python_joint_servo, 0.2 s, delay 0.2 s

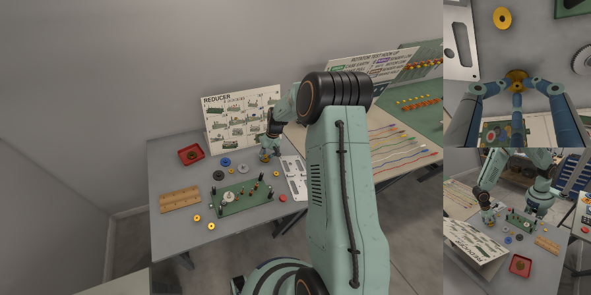R joints 12 46 90 1 40 -73, 539 -117 31, 0 0 -100, 50 87 0, 24, tips 0 -20 147, 17 10 146, -18 10 147. Torso joints 315. Base. Camera 46 197 715, 65 -11 -76, -17 -99 0
arm.servo_j([0.208, 0.797, 1.575, 0.022, 0.695, -1.272])
arm.gripper.move(0.024)
arm.move_thumb(0.000, -0.020, 0.147)
arm.move_index(0.017, 0.010, 0.146)
arm.move_middle(-0.018, 0.010, 0.147)
torso.move(0.315)
base.move(0.000, 0.000, 0.000)

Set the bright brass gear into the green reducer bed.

arm.servo_j([0.208, 0.813, 1.572, 0.022, 0.680, -1.272])
arm.gripper.move(0.010)
arm.move_thumb(0.000, -0.012, 0.147)
arm.move_index(0.012, 0.007, 0.146)
arm.move_middle(-0.011, 0.006, 0.147)
